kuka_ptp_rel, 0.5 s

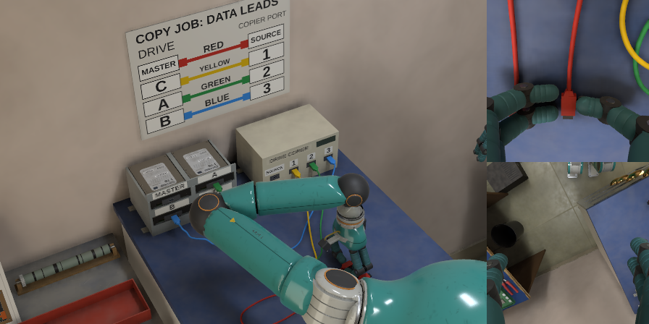R joints 162 73 -77 100 140 -115 -14, 334 -163 324, 0 0 -100, 0 100 0, 126, tips 0 -75 146, 12 74 147, -12 74 147. L joints 101 73 -57 140 100 -94 -59, 341 163 -1, 0 0 -100, 86 50 0, 16, tips 0 16 129, 12 -17 131, -12 -16 131. Torso joints 379. Base. Camera -852 406 1290, 78 -1 -63, -4 -100 -4

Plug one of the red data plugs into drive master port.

L: PTP_REL {A1 0.17, A2 0.04, A3 0.14, A4 -0.13, A5 0.27, A6 -0.13, A7 -0.10}
L: GRIP(8.5)
L: SET_thumb({thumb_x 0.0, thumb_y -1.8, thumb_z -1.0})
L: SET_index({index_x 0.0, index_y 3.7, index_z -0.9})
L: SET_middle({middle_x 0.0, middle_y 2.2, middle_z -1.1})
